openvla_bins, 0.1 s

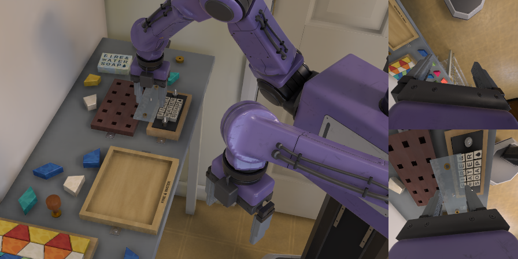R -119 -84 1319, -6 70 71, 98 18 -10, 54. L 70 148 833, -5 70 71, 68 55 -49, 94. Camera 973, 5 -70 -71

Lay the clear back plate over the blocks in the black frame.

135 128 131 128 128 127 120 128 128 128 128 128 128 255
